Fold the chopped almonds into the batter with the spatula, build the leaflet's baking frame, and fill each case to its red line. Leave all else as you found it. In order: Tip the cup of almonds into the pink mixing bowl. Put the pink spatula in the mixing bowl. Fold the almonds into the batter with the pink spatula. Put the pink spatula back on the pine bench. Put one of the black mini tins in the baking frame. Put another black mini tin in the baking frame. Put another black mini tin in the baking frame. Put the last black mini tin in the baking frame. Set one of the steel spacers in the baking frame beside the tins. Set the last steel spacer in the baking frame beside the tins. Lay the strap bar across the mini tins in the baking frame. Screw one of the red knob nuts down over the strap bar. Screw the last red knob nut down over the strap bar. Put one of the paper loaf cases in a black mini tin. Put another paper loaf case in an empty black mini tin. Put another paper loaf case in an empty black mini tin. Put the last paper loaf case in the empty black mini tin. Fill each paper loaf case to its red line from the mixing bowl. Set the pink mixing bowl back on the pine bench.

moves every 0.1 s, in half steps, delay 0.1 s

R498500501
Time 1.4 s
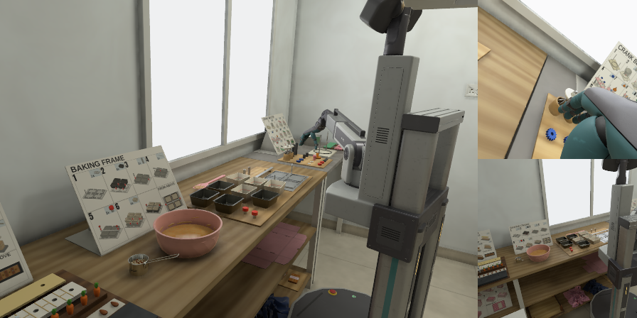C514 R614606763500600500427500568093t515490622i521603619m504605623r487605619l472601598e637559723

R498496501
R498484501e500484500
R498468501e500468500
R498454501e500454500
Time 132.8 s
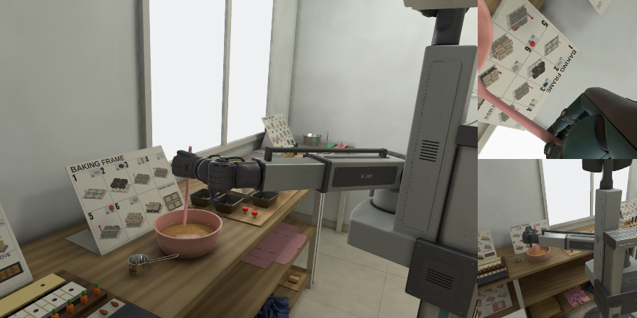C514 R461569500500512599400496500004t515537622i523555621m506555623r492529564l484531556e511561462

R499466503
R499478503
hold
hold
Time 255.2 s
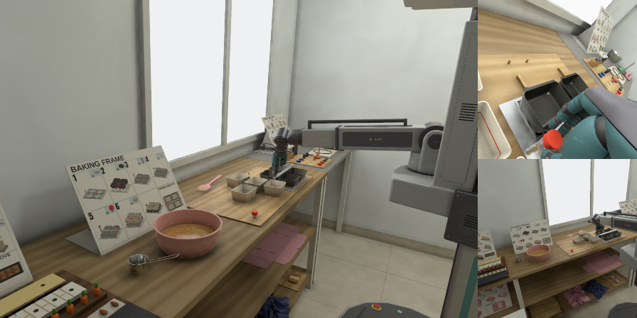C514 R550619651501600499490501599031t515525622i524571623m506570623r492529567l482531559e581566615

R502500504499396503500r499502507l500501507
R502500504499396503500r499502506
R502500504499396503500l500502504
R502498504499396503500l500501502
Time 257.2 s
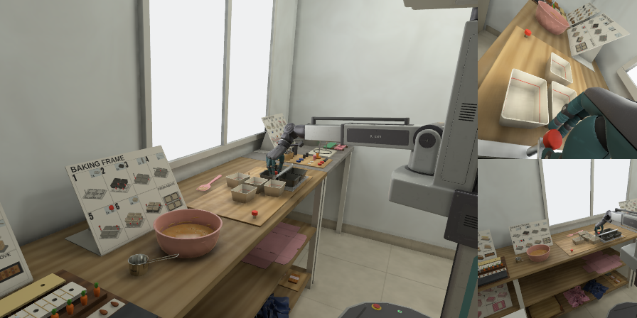C514 R550619652500600499420499440021t515529622i524566623m506565624r491532578l482532570e588566655

Rt500505498m500497498
Rt501512496i499494499m500493497r500499496l501500498
Rt502519492i498490497m500489495l501499496
Rr500499496l502499496
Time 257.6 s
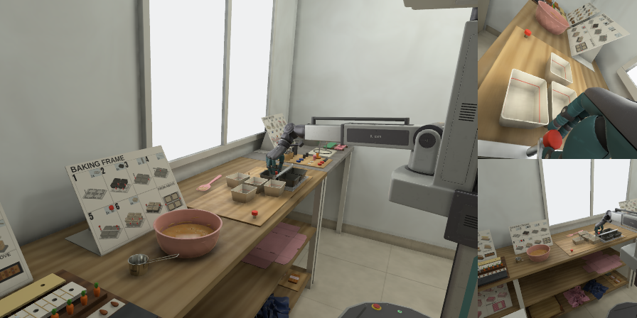C514 R550619652500600499420499440019t515531622i524565623m506564623r491531577l482532569e588566655

R501500502500502500500t502520493i498488498m500489496r500499496l502499496
R501498502500516500500t502519493r500499496l502500496
R501498502500536500500r500499496l501499496
R502500499500564500500r500499496l501499496
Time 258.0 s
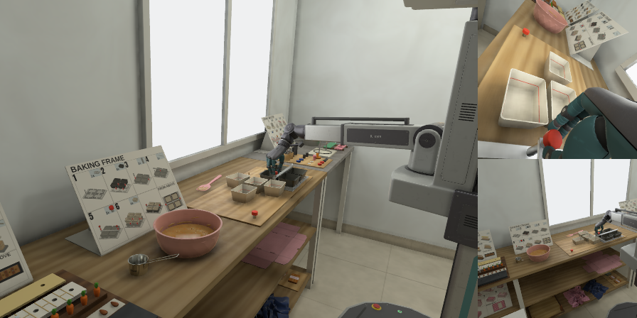C514 R550619652500600499415500447018t515531622i524564623m507563623r491530573l484531563e590566653

R503500501502588499500r500499496l500499496
R503500501502598499500
R503500501500600500500r500499496l500501498
R503500501500600500500r500500496
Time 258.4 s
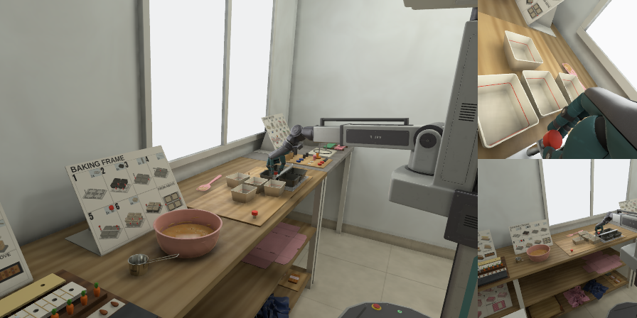C514 R550619652500600499400500498018t515531622i524563623m507563623r492529569l483530559e596566640

R502500499502600499500
R502500499502600499500r500500496l500501499
R500500500502600499500
R500500500501600497500
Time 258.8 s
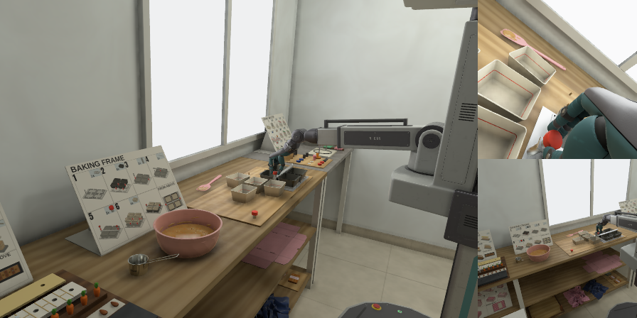C514 R550619652500600499425501566018t514531622i524563623m507563623r492529566l483531557e594566623

R500500500501602497500
R500500500501602497500
R500500500501602497500t504520492m499489495
R500500500501602497500
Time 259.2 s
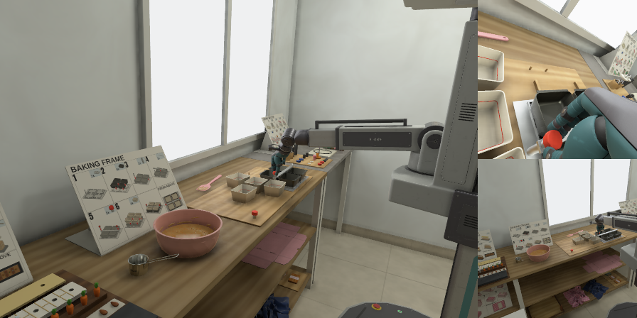C514 R550619652499600499489501599018t514531622i524563623m507563623r492528565l483531556e580566614

R498500501501600497500
R498500501498600496500
R498500501498598496500
R498500501499582498500
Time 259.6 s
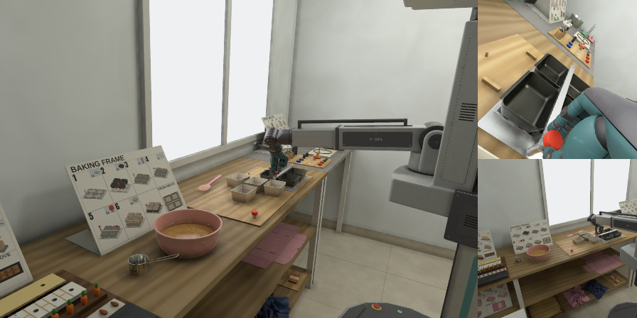C514 R550619651499600500559501581017t514531622i524563623m506563623r492528564l483531556e560566617

R498498501499562498500
R500498500497536499500
hold
hold
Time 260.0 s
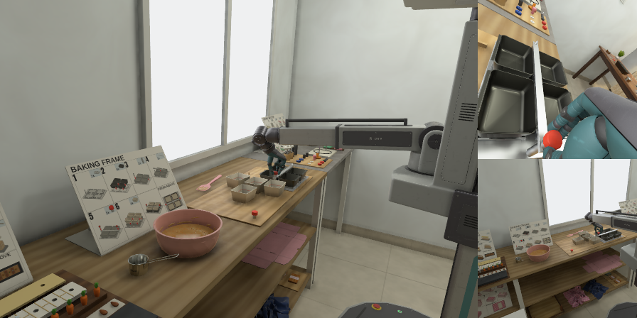C514 R550619651499600500589500546017t514531622i524563623m506563623r492528564l483531556e550566625

R500500500499496498500t503515495i499492498m500492497
R500500500499484498500t501505498i500497499m500497499r500500499
R500500500497450499500t500499500i500501500m500501500r500499500
R499500503498416501500r499500500
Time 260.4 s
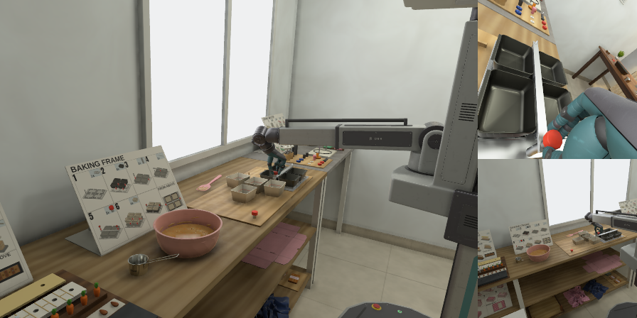C514 R550619651500600500585500553019t516530622i524564623m506564623r492528565l483531556e553566622

R501500502500400500500t499499500i499501500m500501500r500501500
R501500502500396500500t499499500r500501500
R500500500501394502500t499497500i500503500m500503500
R501498502501394502500t500494500i500507500m500507500r500500503l500499504
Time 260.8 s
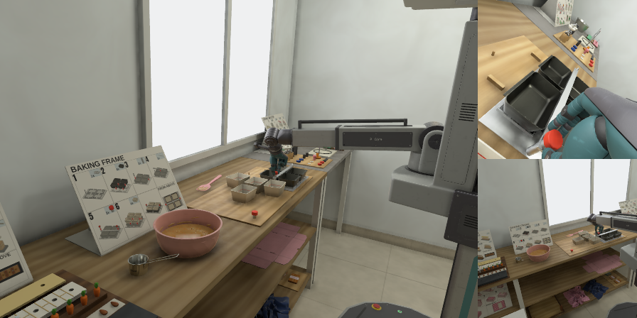C514 R550619651501600499528501596022t515529622i523566623m506566623r492529565l483531556e571566614

R503498501501394502500t500496500i500506500m500507499r500499506l500500508
R503500501499394503500i500503500m500504500r500502509l500500506
R503500503499396503500m501500500l500501508
R502500505501396502500m500499500r499502505
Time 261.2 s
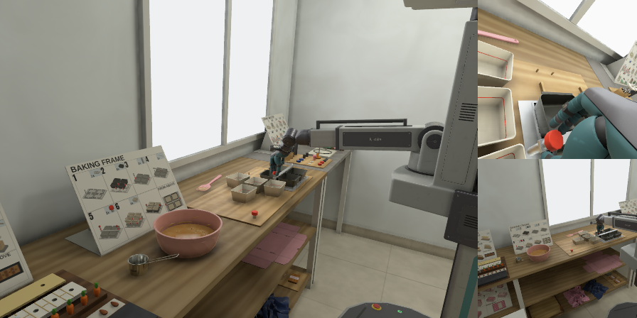C514 R550619651501600499453501588033t515524622i524572623m506573623r492529573l483531563e589565618

R502500505501396502500m500499500r499501504l499501506
R502500504499396503500l500501502
R500500504499394503500l500501502
R500500504499394503500l500501502
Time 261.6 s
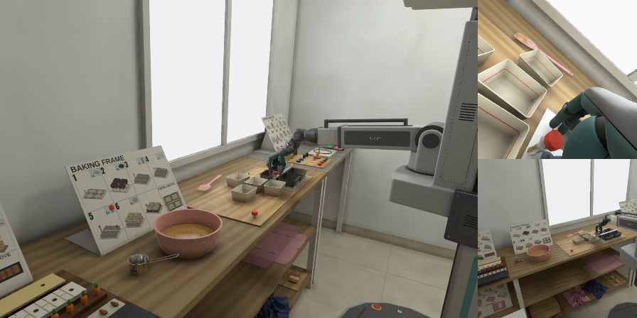C514 R550619651501600500409501540033t515524622i524571623m506571623r491531578l482532568e596566629

R500500504496394502500l500500502
R499500503496398502500
R499500503496414502500
R499500503498436501500
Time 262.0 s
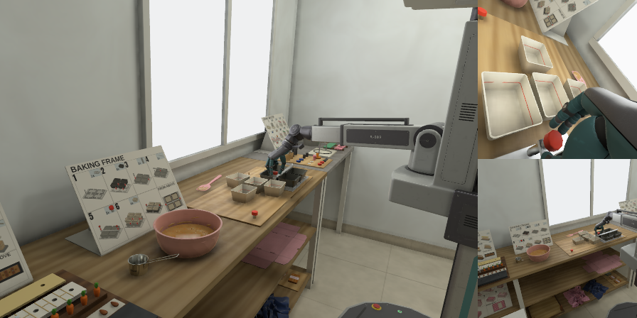C514 R550619651500600500409500459032t515524622i524571623m506571623r491531578l482532570e591566651

R499498503498464501500
hold
R501500502
hold
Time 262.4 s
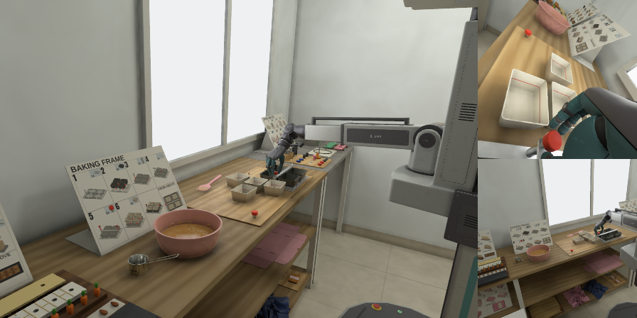C514 R550619652500600500420499440032t515524622i524571623m506571623r491531578l482532570e588566655

R501500502
hold
Rt500504500i500494500m500496500
Rt500505500i500492500m500495500
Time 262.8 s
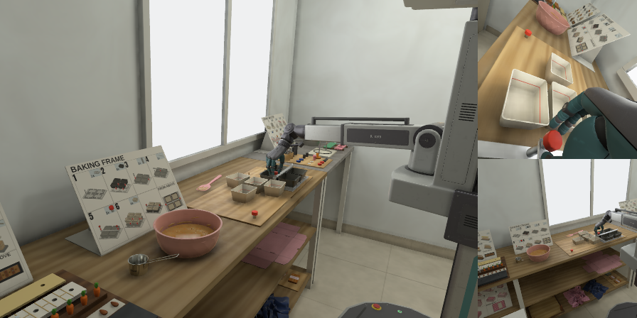C514 R550619652500600499420499440032t515524622i524571623m506571623r491531578l482532570e588566655

Ri500492499m500495500
Rt500504500i500492499m500495500
Rt500504500i500498500m500495500
Rt500499500i499500500m500495500
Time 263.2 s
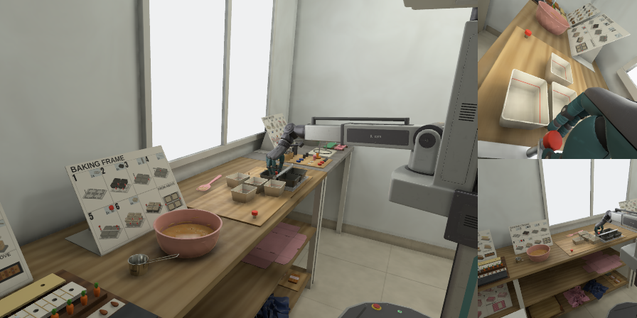C514 R550619652500600499420499440021t515529622i524563623m506565623r491531578l482532570e588566655

Rt501503499i499498500m500498499
Rt501511497i499494499m500495498r500499497l501500499
Rt502516495i499492498m500494497r501499496l501499496
Rl502499496
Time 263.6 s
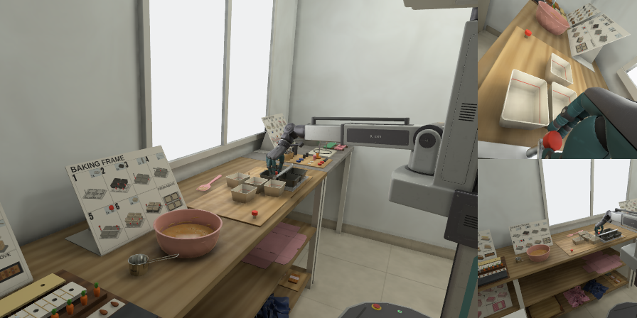C514 R550619651500600499420499440020t515529622i524563623m506564623r491531578l482532570e588566655

R501500502500508500500i499491498m500492497r500499496l502499496
R501500502500524500500r500499496l501499496
R501500502500550500500r500499496l501499496
R501500502501578497500m499492497r500499496l501499496
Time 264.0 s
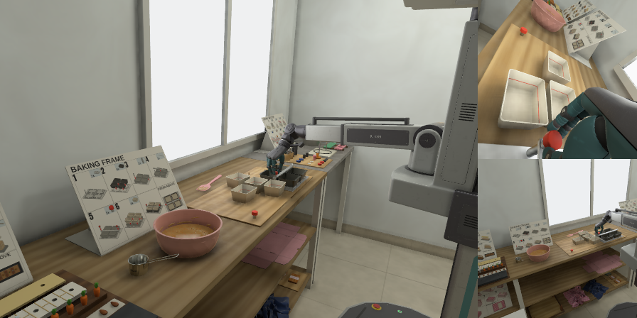C514 R550619652500600499416499446018t515530622i524563623m507564623r492530574l484531564e590566653

R501500502501594497500i498492498r500499496l501500497
R501500502500600500500t502516495i498491498m499492497r500499496
R501500502501600502500t503518494i498490498m500491497r500499496l500500498
R501500502502600499500t503520493i498489497m500490496r500499496l500500498
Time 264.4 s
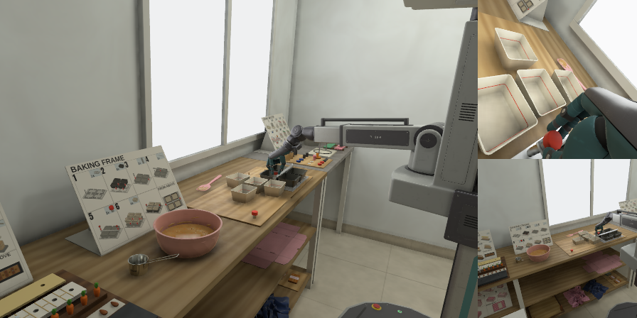C514 R550619652501600499400501507018t514530622i524563623m506563623r492528570l484530560e596566638

R501500502502600499500r500500496
R501500502502600499500l500501499
R501500502502602499500r500500497
R499500503502602499500
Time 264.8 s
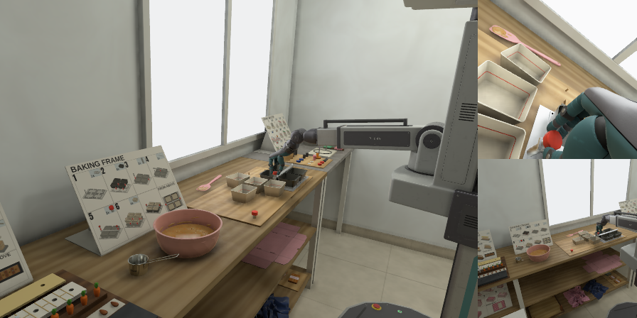C514 R550619652500600498438501578017t514531622i525562623m506563623r492528566l484530557e590566619

R499500503501602497500
R499500503501602497500
R501500502501600497500
R501500502501600497500
